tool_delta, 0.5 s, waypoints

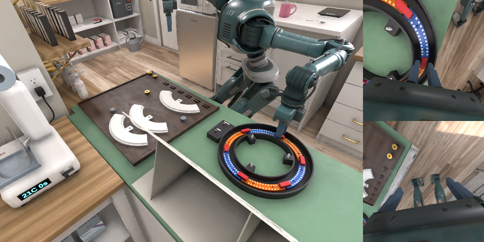R -79 325 1159, 0 100 0, -4 0 100, 110. L 323 520 526, -1 100 -1, 72 1 70, 20. Base. Camera 559, -3 65 76, 100 5 0

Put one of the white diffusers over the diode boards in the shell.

L594471466499500499500 B500500500
